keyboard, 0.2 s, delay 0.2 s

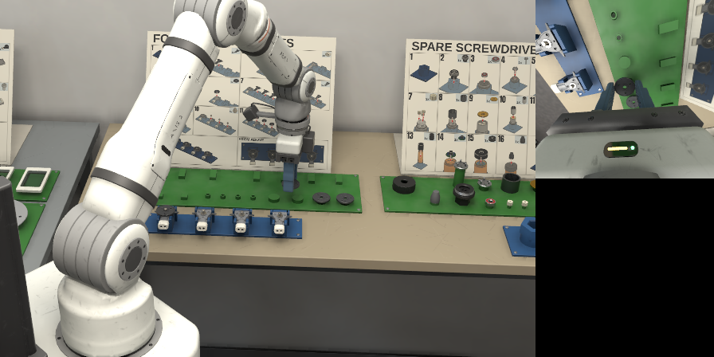R 68 969 1577, 0 100 1, 18 -1 98, 37. Base. Camera 1024, 1 52 85, 100 -2 0

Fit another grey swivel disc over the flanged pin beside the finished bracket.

> a22 r5 s10 e11 x4
